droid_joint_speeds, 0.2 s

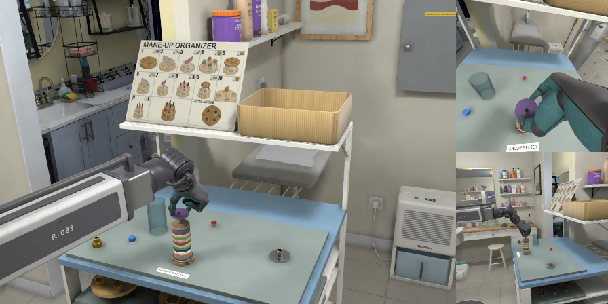R joints 15 93 45 21 -61 10, 671 -62 180, 2 46 -89, 94 -32 -14, 19, tips 18 17 122, 15 71 123, 7 33 70, -8 28 64, -17 31 56. Torso joints 697. Base. Camera -277 -718 775, 83 44 -35, 46 -89 -4

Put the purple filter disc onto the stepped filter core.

[0.02, -0.07, 0.001, 0.02, 0.06, -0.05, 0.95, 0.000, 0.008, 0.000, 0.001, -0.011, 0.000, 0.000, 0.000, 0.000, 0.000, 0.000, 0.000, 0.000, 0.000, 0.000, 0.000, 0.000, 0.000, 0.00]
